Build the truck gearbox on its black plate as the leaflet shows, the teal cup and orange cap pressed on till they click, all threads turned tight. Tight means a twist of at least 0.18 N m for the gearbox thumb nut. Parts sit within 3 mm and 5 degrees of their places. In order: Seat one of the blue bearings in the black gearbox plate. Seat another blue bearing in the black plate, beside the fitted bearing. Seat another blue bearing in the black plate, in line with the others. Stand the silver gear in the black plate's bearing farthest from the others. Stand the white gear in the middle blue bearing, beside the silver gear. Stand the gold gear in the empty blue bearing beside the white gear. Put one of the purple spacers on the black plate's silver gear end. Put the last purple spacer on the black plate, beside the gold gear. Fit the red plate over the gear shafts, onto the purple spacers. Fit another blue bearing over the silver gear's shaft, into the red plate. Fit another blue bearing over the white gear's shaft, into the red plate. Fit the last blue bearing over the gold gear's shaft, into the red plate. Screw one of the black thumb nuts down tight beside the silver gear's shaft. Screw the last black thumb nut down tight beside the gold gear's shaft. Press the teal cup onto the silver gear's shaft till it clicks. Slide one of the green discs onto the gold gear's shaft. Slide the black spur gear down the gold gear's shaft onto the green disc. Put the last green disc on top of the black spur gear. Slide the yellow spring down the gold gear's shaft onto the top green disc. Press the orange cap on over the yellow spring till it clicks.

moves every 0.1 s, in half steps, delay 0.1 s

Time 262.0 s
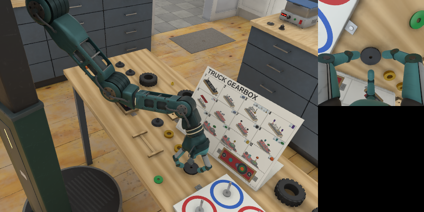C539 R542708412500600500432500573059t500462644i533519645m467519645e469648450

R500524500
R500514500
R500506500
hold
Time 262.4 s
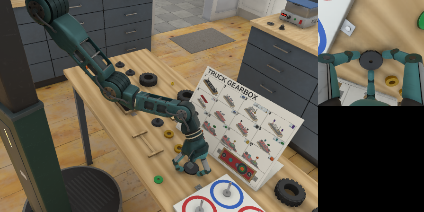C539 R543712412500600500432500573059t500462644i533519645m467519645e470648449

hold
R500508500t500503495i496498494m503498494
R500510500t500503498i497498499m502499499
R500510500t500505499i494497499m506497499
Rt500505499i493496499m507496499
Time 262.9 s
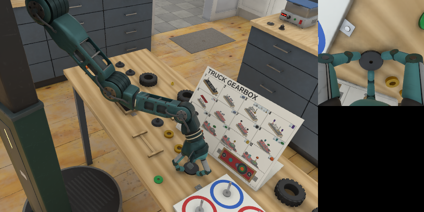C539 R543713412500600500432500573054t500465641i530518641m469518641e470648449

R497508501
hold
hold
R497506501
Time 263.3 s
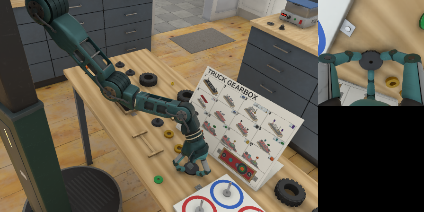C539 R543712412500600500432500573050t500466641i529517642m471517642e470648449

R497496501
R495482504
R490462515i495497498
R480450530
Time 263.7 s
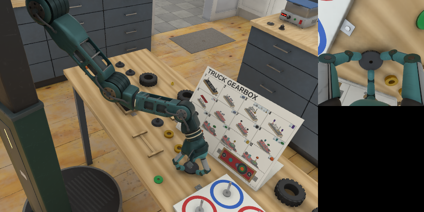C539 R542710412500600500432500573050t500466641i529517642m471517642e469648450

R463452553500498500500
R449462573
R441468584500496500500
R439470588500496500500
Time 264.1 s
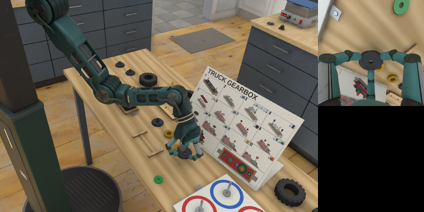C539 R533700426501600499431501572050t500466641i529517642m471517642e458658458

R437472591502494501500
R436474593501494503500
R436476593501492503500
R436478593501490503500
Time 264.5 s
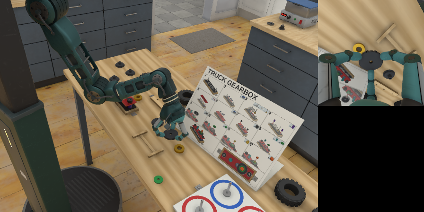C539 R519695445501600499428501569050t500466641i529517642m471517642e447665466

R436482593502488501500
R436484593502488501500
R435488595502486501500
R435490595501482503500
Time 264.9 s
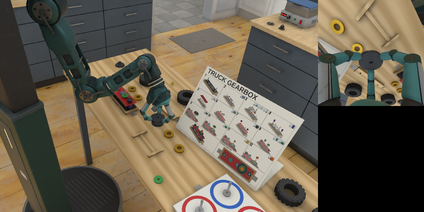C539 R508692461501600499423501564050t500466641i529517642m471517642e439668471

R435492595501480503500
R436494593501478503500
R442496587502478501500
R448498574502478501500
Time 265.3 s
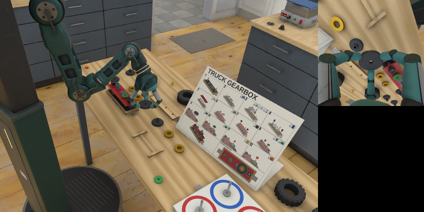C539 R495690481500600499414501552050t500466641i529517642m471517642e429670475

R463498553502484501500
R477500535502490501500
R491500518
hold
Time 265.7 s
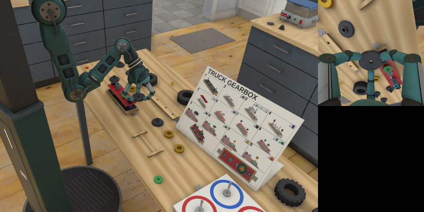C539 R487690491501600500410501543050t500466641i529517642m471517642e423671475

hold
hold
R500496500
R500482500i496496498m504496498e500482500
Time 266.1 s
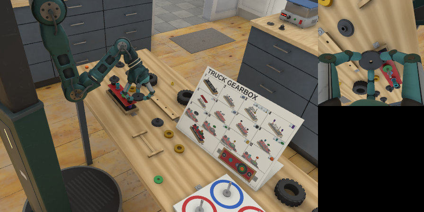C539 R487689491500600500410500543050t500466641i529517642m471517642e423671475

R500466500i496496498m504496498e500464500
R500456500i496496498m504496498e498454499
R498460499t500503500i496496498m504496498e498456499
R500470500i496496498m504496498e498468499
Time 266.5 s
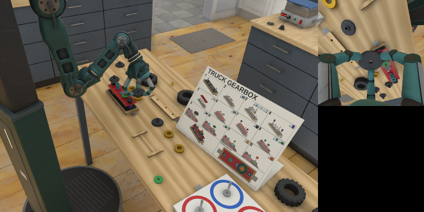C539 R487683491500600500410500543050t500466641i529517642m471517642e423665475

Rt500503499i496496498m504496498
Ri496496498m504496498
Ri496496498m504496498
Ri496496498m504496498
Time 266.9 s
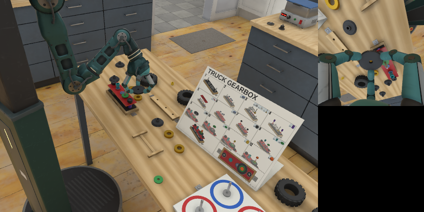C539 R487680491500600500410500543050t500466641i529517642m471517642e423661475

Ri496496498m504496498
R497500501i496496498m504496498
R489500508500498500500i496496498m504496498
R477502518i496496498m504496498
R459506531499496502500i496496498m504496498
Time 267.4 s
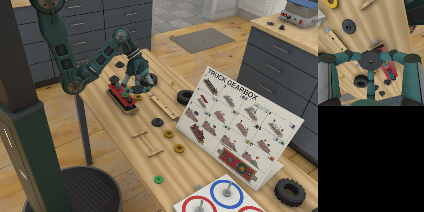C539 R486680492500600500409500542050t500466641i529517642m471517642e423661475

R445514541499496502500i496496498m504496498
R440520546500494500500i496496498m504496498
R445522541500494500500i496495498m504495498
R460516529500494500500i496495498m504495498
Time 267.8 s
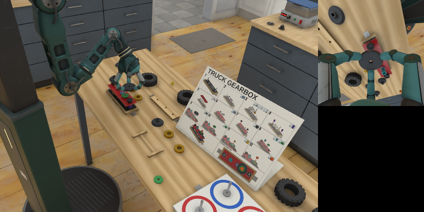C539 R474684501500600500408500539050t500466641i529517642m471517642e415662472

R478510516i496495498m504495498
R491506509i496495498m504495498
Ri496495498m504495498
R499500502i496495498m504495498
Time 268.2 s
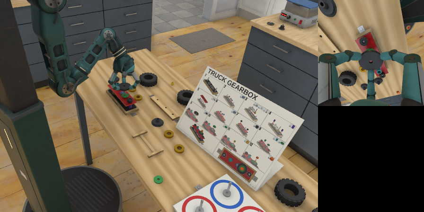C539 R471685504500600500407500537050t500466641i529517642m471517642e414662471

Ri496495498m504495498
Ri496495498m504495498
R500500500i496495498m504495498
R502502501i496495498m504495498
R503506504i496495498m504495498
R503508506i496495498m504495498
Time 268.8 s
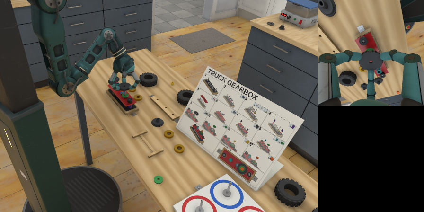C539 R471686504500600500407500537050t500466641i529517642m471517642e414662471

R502510505i496495498m504495498
R501512503i496495498m504495498
R500512500i496495498m504495498
R500508500i496495498m504495498
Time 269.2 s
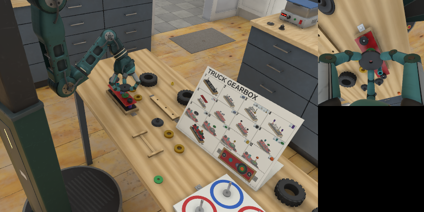C539 R471688505500600500407500537050t500466641i529517642m471517642e414662470

R500508500i496495498m504495498
R500506500i496495498m504495498
Ri496495498m504495498
Ri496495498m504495498
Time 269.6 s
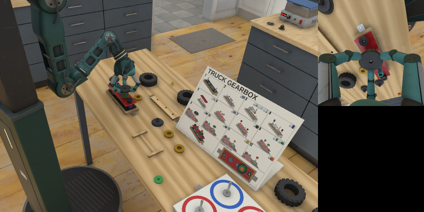C539 R472689505500600500407500537050t500466641i529517642m471517642e413662470

Ri496495498m504495498
Rt500504499i497495498m504495498
R500504500i497495498m504495498
R500512500i497495498m504495498
R500522500i496495498m504495498
R500532500i496495498m504495498
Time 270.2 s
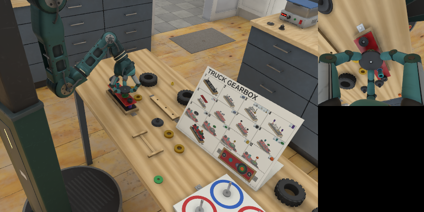C539 R472691505500600500407500537050t500467642i529517642m471517642e413662470

R500534500i496495498m504495498
R500526500i496495498m504495498
R500514500i496495498m504495498
Ri496495498m504495498
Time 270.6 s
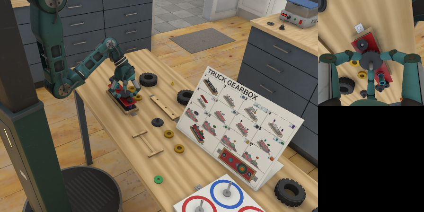C539 R472697505500600500407500537050t500467642i529517642m471517642e411662468

R500502500i497495498m503495498
Ri497495498m503495498
Ri497495498m503495498
Rt500502499i498497499m502497499
R500504500t500501500i499499500m501499500
Rt500499501i500500501m500500501
R500502500t500499502i501501503m499501503
R500500500t500498502i501501503m499501503
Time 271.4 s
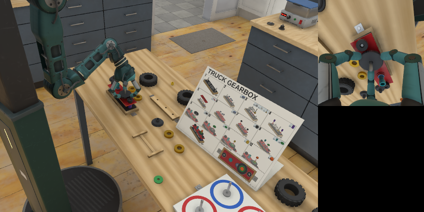C539 R472697505500600500407500537052t500466642i530517642m470517642e411662468

R500498500t500499502
R500494500i500500501m500500501
R500484500t500498501i501500500m499500500
R500470500i501501500m499501500
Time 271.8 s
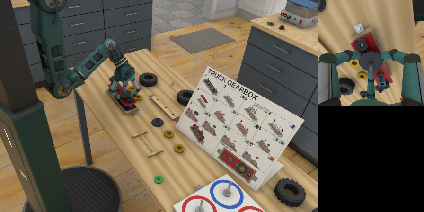C539 R471697505500600500407500537055t500464645i531518645m469518645e411662468

R500452500t500498500i502501500m498501500
R503440495
R507436481500504500500
R514442464499510502500
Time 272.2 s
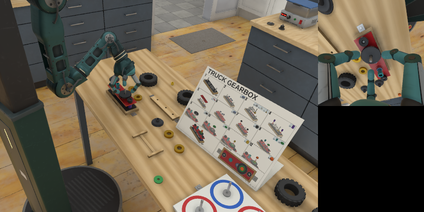C539 R472688504500600500407500537058t500462645i532519645m468519645e414662470

R521452441499518502500
R530464421500524500500
R535484406500528500500
R537502398500530500500
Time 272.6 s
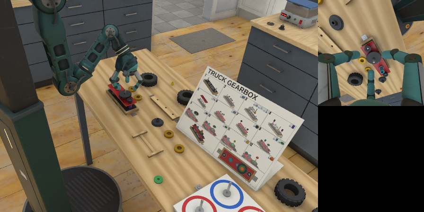C539 R477677491500600501413500550059t500462645i533519645m467519645e418662473

R538512396498530499500
R538514396498530499500
R540514397497526501500
R540516397498524499500
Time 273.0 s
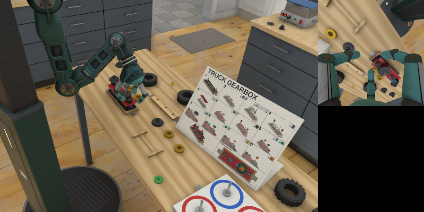C539 R483679472500600501424499565059t500462645i533519645m467519645e419662472

R540518397498520499500
R540520397498518499500
R540522397498516499500
R540524397498514499500
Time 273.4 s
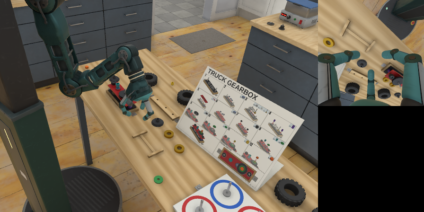C539 R492683448499600501436499577059t500462645i533519645m467519645e428661469

R539526399498510499500
R539528399498506499500
R539530399498506499500
R540534401
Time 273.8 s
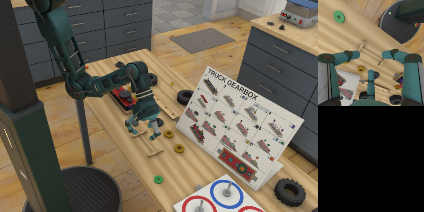C539 R500688427499600501441499581059t500462645i533519645m467519645e436658462

R538542405
R535550410
R533550418
R529544432
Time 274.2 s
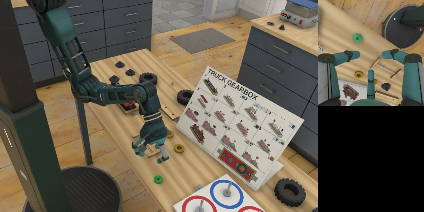C539 R507697407499600501442499582059t500462645i533519645m467519645e444655453

R520532452
R512520472
R506510489
R504502497
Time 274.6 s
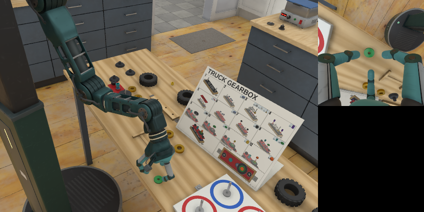C539 R511702399499600501442499582059t500462645i533519645m467519645e447653450

hold
hold
Rt500503497i497498495m502499495
Rt500505492i496498493m503498493
Ri497498493m503498493
